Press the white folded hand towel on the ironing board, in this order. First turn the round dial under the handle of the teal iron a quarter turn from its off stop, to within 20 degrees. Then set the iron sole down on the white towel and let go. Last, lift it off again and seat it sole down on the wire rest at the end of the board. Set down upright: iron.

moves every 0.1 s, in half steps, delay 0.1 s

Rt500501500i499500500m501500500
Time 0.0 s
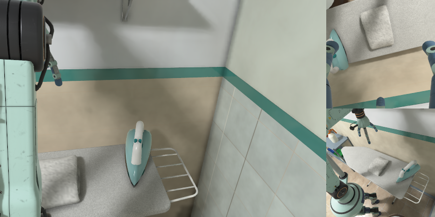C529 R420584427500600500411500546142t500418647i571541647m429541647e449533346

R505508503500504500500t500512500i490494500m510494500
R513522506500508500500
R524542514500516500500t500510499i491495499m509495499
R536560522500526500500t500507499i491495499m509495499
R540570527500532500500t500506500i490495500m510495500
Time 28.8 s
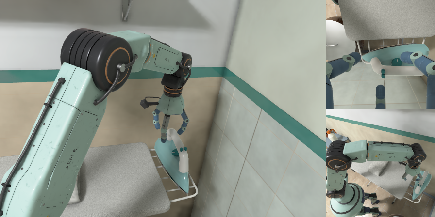C529 R520634440500600500526500597075t500455647i539522647m461522646e476547368

done
